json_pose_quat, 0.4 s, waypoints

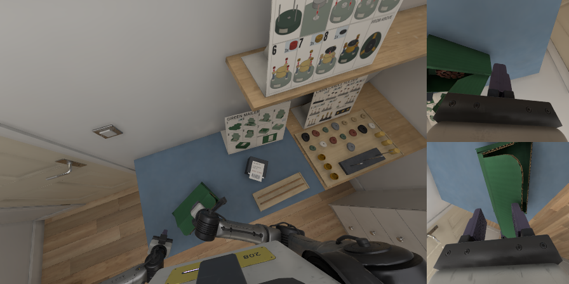R 174 58 249, 25 18 -95, -78 -55 -31, 48. L 89 273 115, 46 2 -89, 40 89 23, 0. Base. Head -12 69. Camera 215 -11 975, 35 -7 -93, -20 -98 0
{"right": {"position": [0.174, 0.058, 0.249], "rotation": [0.138, -0.876, 0.456, -0.072], "gripper": 0.048}, "left": {"position": [0.089, 0.273, 0.115], "rotation": [0.229, 0.230, 0.943, 0.066], "gripper": 0.000}, "base": [0.000, 0.000, 0.000], "head": [-0.201, 1.200]}

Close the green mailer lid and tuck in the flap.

{"right": {"position": [0.174, 0.058, 0.248], "rotation": [0.136, -0.877, 0.456, -0.071]}, "left": {"position": [0.143, 0.298, 0.102], "rotation": [0.046, 0.419, 0.907, 0.013]}}
